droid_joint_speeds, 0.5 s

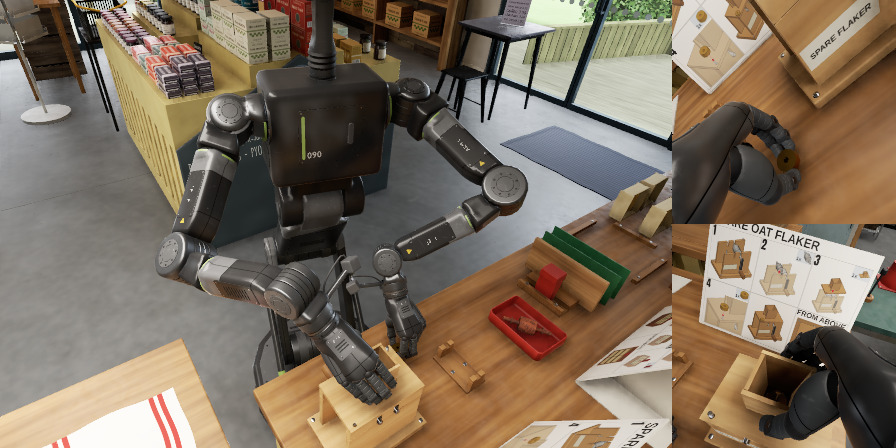R joints 48 27 -42 90 -124 66 -147, 548 -60 205, -12 44 -89, 96 27 0, 67, tips 14 5 125, 21 88 126, 4 87 126, -13 88 122, -27 89 109. L joints 73 23 -120 107 24 -77 120, 397 77 16, 0 0 -100, -98 -18 0, 20, tips 16 -30 124, 23 -65 125, 6 -65 125, -10 -40 61, -21 -40 55. Torso joints 384. Base. Camera 953 -279 884, -75 25 -61, 30 95 3

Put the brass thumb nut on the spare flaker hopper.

[0.11, 0.08, 0.06, 0.03, 0.14, 0.12, -0.02, 0.30, 0.000, 0.000, 0.000, 0.000, 0.000, 0.000, 0.000, 0.000, 0.000, 0.000, 0.000, 0.000, 0.000, 0.000, 0.000, 0.08, 0.02, 0.11, 0.12, 0.15, -0.17, 0.00, 0.94, 0.000, 0.000, 0.000, 0.000, 0.000, 0.000, 0.000, 0.000, 0.000, 0.000, -0.002, -0.006, -0.001, -0.003, -0.006, 0.000, 0.000, 0.000, 0.000]
